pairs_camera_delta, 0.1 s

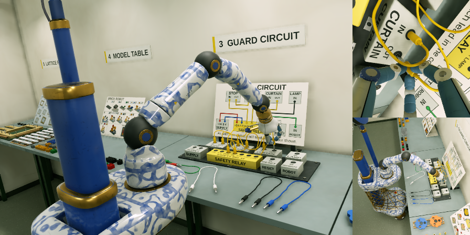R 454 102 1374, 41 64 65, 39 -77 51, 12, tips 0 -17 146, 11 1 146, -14 5 147. Base. Camera 1322, -12 -96 -24

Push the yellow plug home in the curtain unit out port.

position x=+1 y=+4 z=+1 grip=-12 index index_x=-7 index_y=+0 index_z=-2 middle middle_x=+7 middle_y=-2 middle_z=-3 | base forward=+0 left=+0 turn_left=+0.0
